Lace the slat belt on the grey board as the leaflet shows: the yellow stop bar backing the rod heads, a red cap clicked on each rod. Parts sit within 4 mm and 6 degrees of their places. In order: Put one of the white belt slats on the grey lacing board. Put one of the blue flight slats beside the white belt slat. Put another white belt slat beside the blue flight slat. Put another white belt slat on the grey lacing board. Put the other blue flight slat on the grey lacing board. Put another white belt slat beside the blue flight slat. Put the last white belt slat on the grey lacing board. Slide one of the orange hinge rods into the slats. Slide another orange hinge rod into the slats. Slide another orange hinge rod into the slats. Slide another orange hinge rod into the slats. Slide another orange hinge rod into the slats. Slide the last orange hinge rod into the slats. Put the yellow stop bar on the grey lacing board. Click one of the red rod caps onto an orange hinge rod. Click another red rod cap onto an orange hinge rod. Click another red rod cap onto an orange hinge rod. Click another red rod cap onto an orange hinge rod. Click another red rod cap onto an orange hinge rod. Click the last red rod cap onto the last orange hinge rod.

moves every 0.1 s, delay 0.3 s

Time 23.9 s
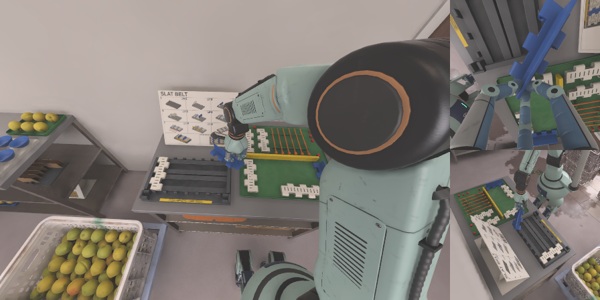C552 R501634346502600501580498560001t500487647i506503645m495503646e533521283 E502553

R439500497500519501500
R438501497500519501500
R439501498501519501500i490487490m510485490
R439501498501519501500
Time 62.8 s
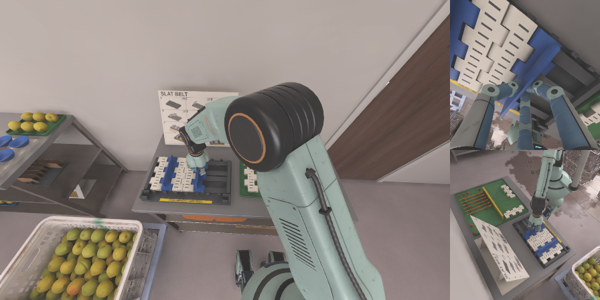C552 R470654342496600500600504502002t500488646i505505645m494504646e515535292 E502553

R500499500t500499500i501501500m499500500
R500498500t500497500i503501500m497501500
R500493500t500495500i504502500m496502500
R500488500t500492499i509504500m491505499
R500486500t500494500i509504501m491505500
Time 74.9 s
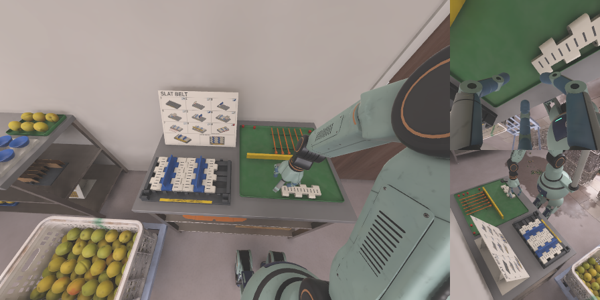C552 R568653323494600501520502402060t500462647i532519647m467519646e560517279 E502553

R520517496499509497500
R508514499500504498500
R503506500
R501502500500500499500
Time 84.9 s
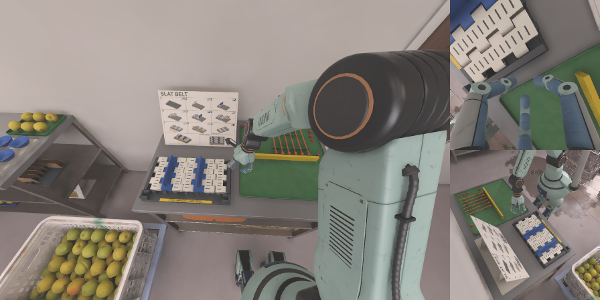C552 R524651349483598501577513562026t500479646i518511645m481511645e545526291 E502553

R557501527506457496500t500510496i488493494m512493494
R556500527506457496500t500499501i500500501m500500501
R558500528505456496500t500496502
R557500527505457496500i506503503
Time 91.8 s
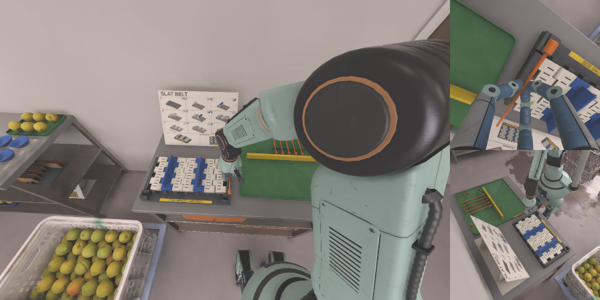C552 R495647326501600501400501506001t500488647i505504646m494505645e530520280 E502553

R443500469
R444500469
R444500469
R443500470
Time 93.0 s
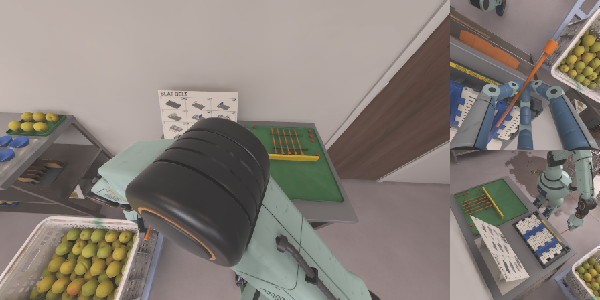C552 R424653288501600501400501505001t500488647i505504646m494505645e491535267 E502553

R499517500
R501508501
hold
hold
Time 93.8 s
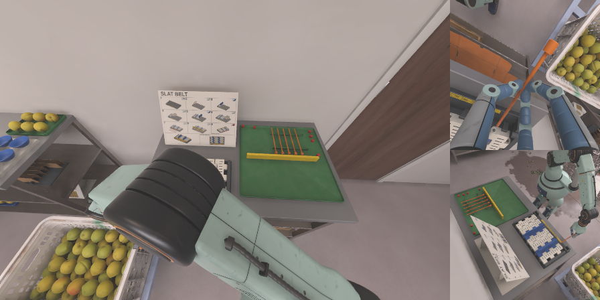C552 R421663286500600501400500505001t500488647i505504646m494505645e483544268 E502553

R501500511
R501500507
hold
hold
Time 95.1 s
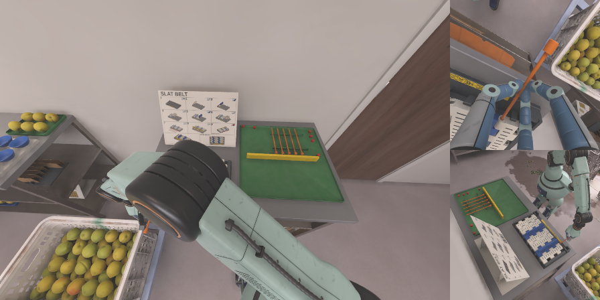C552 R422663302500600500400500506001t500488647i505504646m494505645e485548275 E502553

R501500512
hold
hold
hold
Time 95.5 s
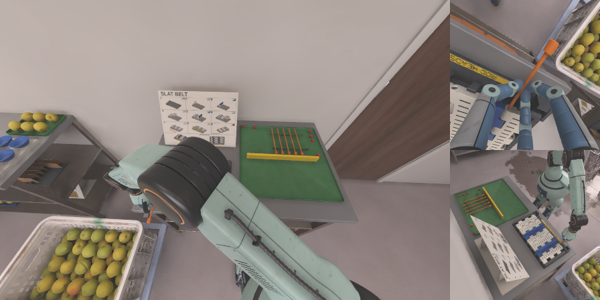C552 R422663309500600500400500506001t500488647i505504646m494505645e485550279 E502553

hold
Rt500509495i490493494m509494494
R499500499t500503498i497498498m503498498
Rt500499500i501501500m499501500
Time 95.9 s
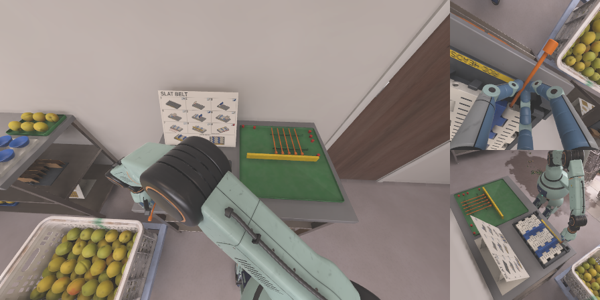C552 R422663309500600500400500506002t500488647i506504646m494505645e485550279 E502553

R500498498t500497500i503502500m497502500
R501490495500498500500t500496500i504502500m496502500
R501482489500495500500t500493499i508504500m493503500
R504485473500486500500t500495500i508503501m493503501
R506493457500476500500t500498500
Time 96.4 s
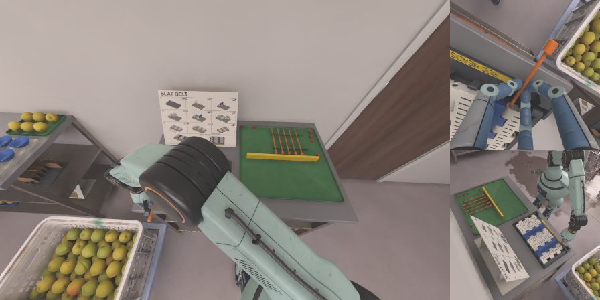C552 R422660308500600500400500504010t500484647i509507646m490507645e486549278 E502553

R507497449500471500500m497501501
R507499451500472500500
R505508466499480500500
R503516486499489500500
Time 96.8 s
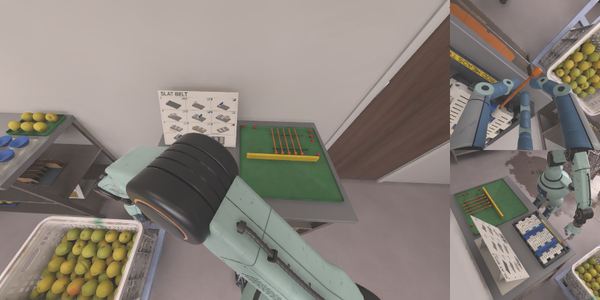C552 R424657292500600500404500474021t500480647i515509647m485509646e488540270 E502553

R501513509
R501505526500499500500
R502501534m499500500
R502500535
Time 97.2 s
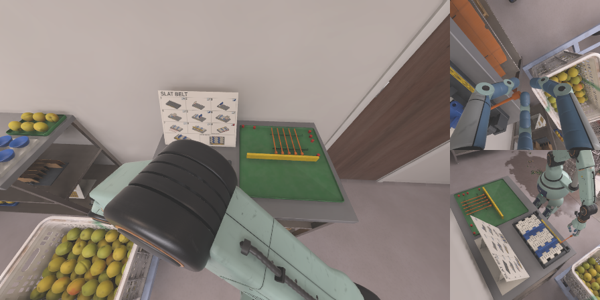C552 R426662287499600500411500455021t500481647i516509647m485509646e487540268 E502553

R502500534
R502500534
R502500530
R501500526500500500500
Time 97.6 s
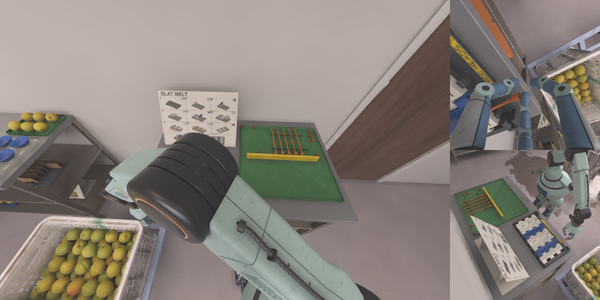C552 R427662300499600500411499454022t500480647i516509647m484510646e488543275 E502553

R501501518
R500500512
R501500506
R500499501
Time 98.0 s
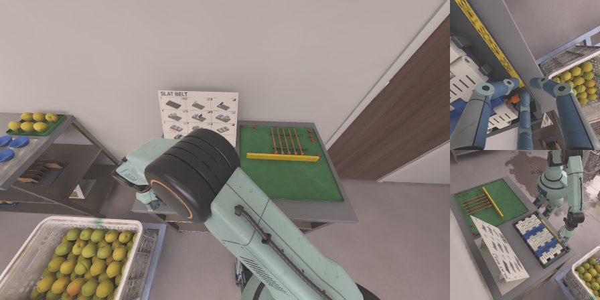C552 R427662311500600499411499454022t500480647i516509647m484509646e488547279 E502553

R500495498
R500489496
R500486495
R499487496
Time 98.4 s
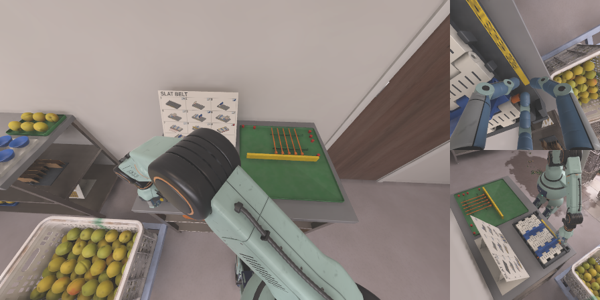C552 R427661312500600500411499454022t500480647i516509647m484509646e489547280 E502553

R499492498
R500497500
hold
hold
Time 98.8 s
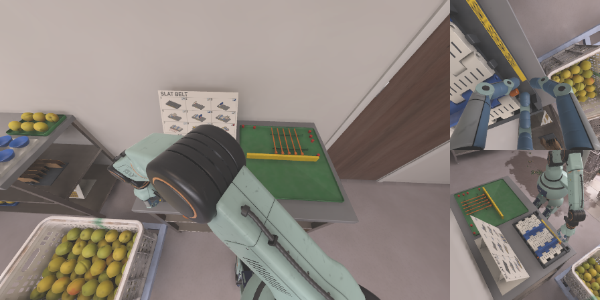C552 R427656310499600500411499454022t500480647i516509647m484509646e490543278 E502553

R510498498
R522495497500501500500
R538495495500503500500
R551498493500504500500
R558500493500504499500
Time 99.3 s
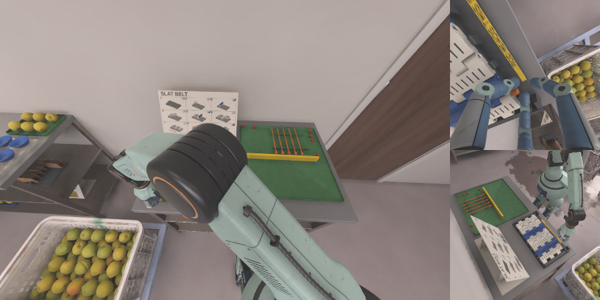C552 R430655310500600500411500455022t500481647i516509647m484509646e493540278 E502553

R559500495500504499500
R560500498500504499500
R561500501500504499500
R561500506499504499500
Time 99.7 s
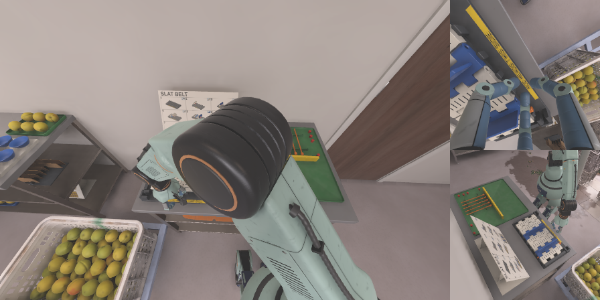C552 R452655307499600500408500460022t500481647i516509647m484509646e506529277 E502553

R561500511499505499500
R558500515500505499500
R558500519500504499500
R557500524500504499500
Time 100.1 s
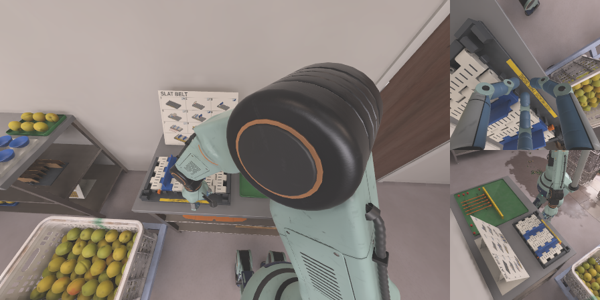C552 R479655308499600500406499466022t500481647i516509647m484509646e521521277 E502553

R555500528500505499500
R552500531500505499500
R551500535501505499500
R550500538501505499500
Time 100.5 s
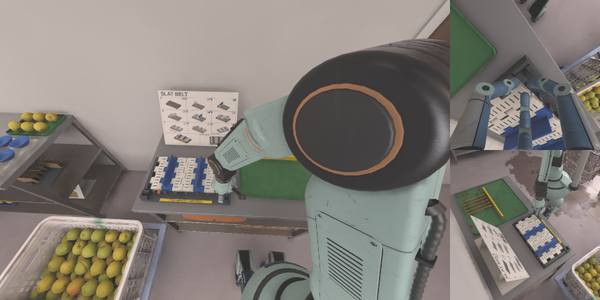C552 R507655318499600499404499473022t500481647i516509647m484509646e533519280 E502553

R548500538500504499500
R549501538500504499500
R548501537501504499500
R548500538501505499500
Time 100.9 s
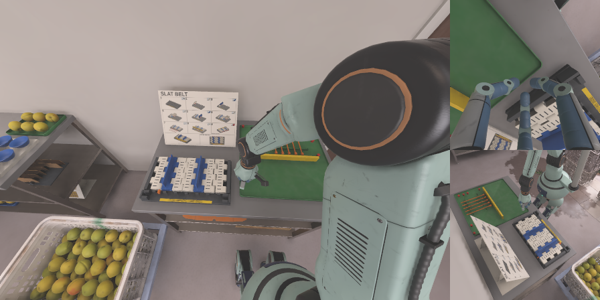C552 R526655332499600500402499479022t500481647i516509647m484509646e542521286 E502553

R548500538500505499500
R549501538500505499500
R549501538501504499500
R549500538501504500500
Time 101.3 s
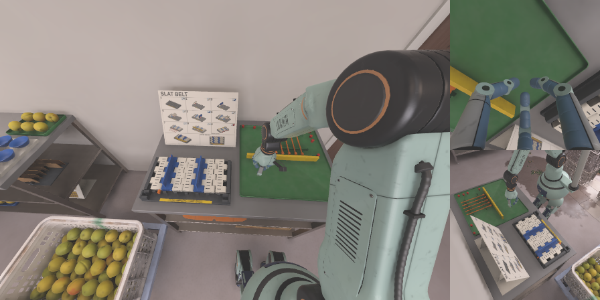C552 R550655350499600499401499487022t500481647i516509647m484509646e551527293 E502553

R548500537501505500500
R548501537501505499500
R547501536500504499500
R548501536500504499500
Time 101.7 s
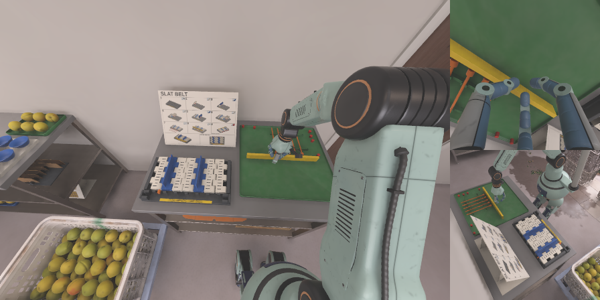C552 R569655364499600499400499493022t500481647i516509647m484509646e561536302 E502553

R548501537501505499500
R546500536501505500500
R543501533501504500500
R531506523
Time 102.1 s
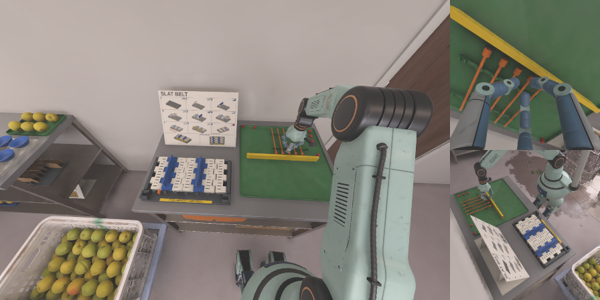C552 R590655380500600499400500500022t500481647i516509647m484509646e571550310 E502553

R518510513501502499500
R508508507
R503504503
hold
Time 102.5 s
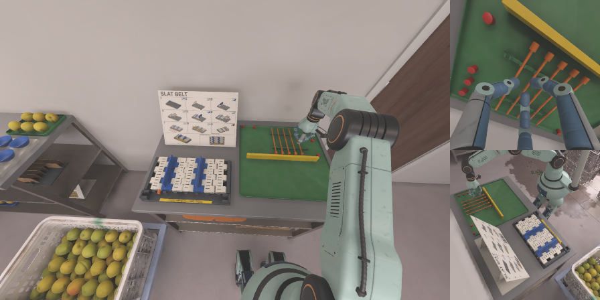C552 R606656392499600499400499505022t500481647i516509647m484509646e578567316 E502553

hold
hold
R499509500
R499519500
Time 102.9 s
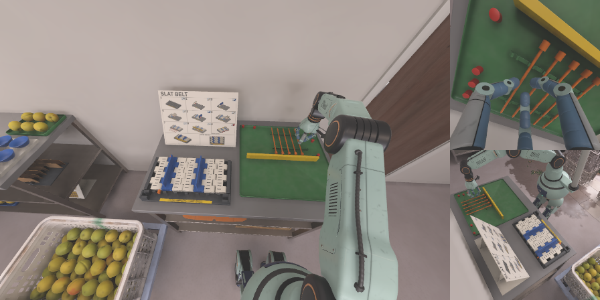C552 R607658393500600500400500506022t500481647i516509647m484509646e579568316 E502553

R500521500
R500518500
R500509500500501500500
R500503500
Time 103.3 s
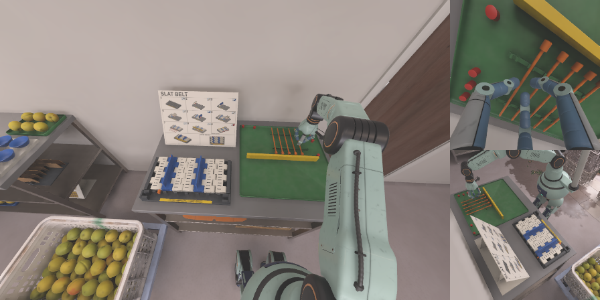C552 R607663393500600500400500506022t500481647i516509647m484509646e579571317 E502553

R500500500500500500500
hold
Rt500506500i496497500m504498500
hold
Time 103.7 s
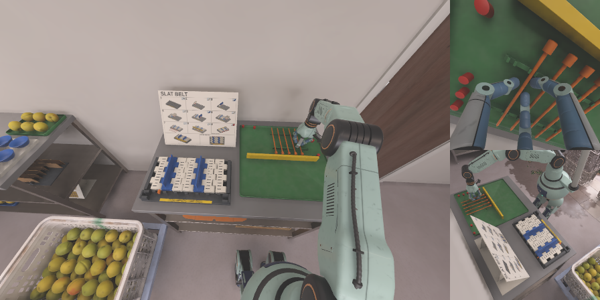C552 R607667393500600500400500506022t500481647i516509647m484509646e579573318 E502553

Rt500506500i495497500m504498500
Rt500506500i495498500m504497500
Rt500504500i495498500m504497500
Rt500500499i495497499m504497500
Ri494496499m505497500
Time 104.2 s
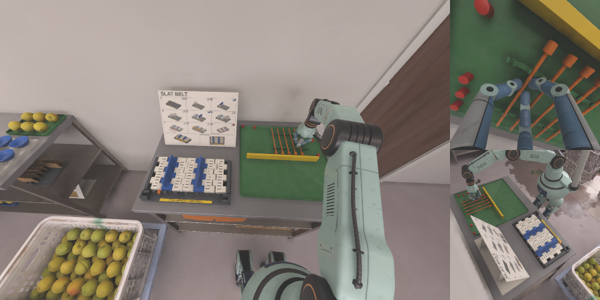C552 R607667393500600500400500506012t500486647i512507647m487507647e579573318 E502553

Rm506497499
Ri496497499m506497499
Rt500505498i496497497m504497497
Rt500508497i492495495m508495495
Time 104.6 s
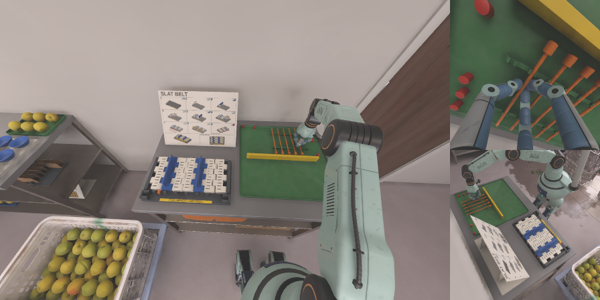C552 R607667393500600500400500506006t500486647i507505647m491505647e579573318 E502553

Rt500510496i490494493m510494493
hold
Rt500509496i490494493
Ri490495494m510496494
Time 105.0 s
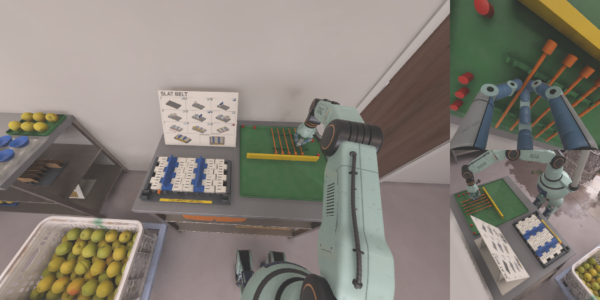C552 R607667393500600500400500506002t500488646i506504647m494504647e579573318 E502553

hold
Rt500502501i498500501m503500501
Rt500493501i508506501m493506501
Rt500490501i511507500m490507500
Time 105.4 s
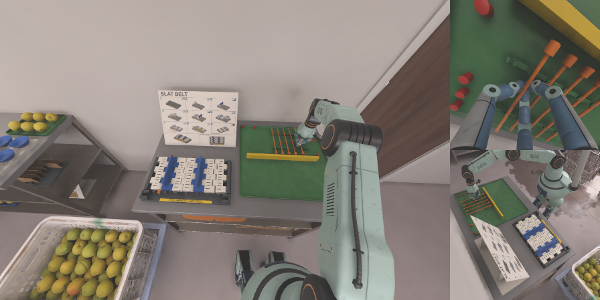C552 R607667393500600500400500506000t500491645i505502646m494502646e579573318 E502553

hold
hold
Rt500499500
hold
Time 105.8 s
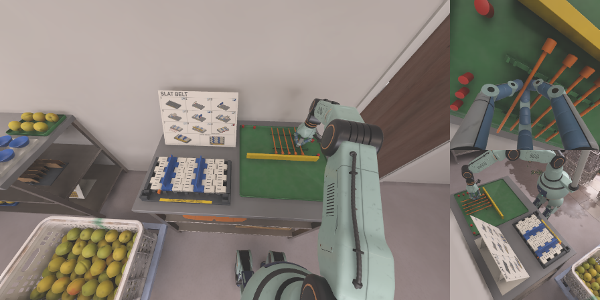C552 R607667393500600500400500506017t500482647i514508646m486508646e579573318 E502553

R500499500
R500494500
R500488500
R500486500
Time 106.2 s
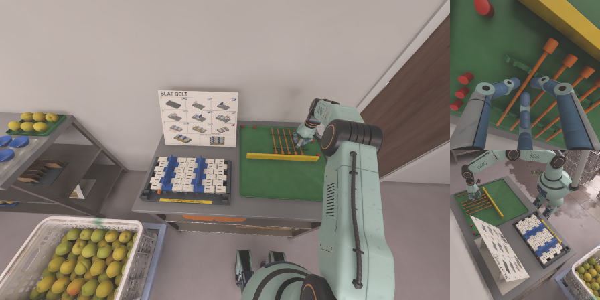C552 R607667393500600500400500506022t500481647i517509646m484509646e579573318 E502553

R500486500
R500491500
hold
hold
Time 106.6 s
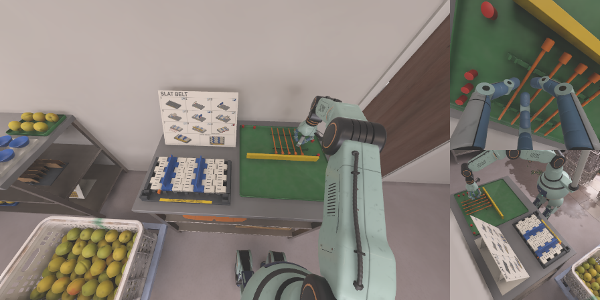C552 R607662393500600500400500506022t500481647i517509646m484509646e579570317 E502553

R500496500
R500493500
R500494500
hold
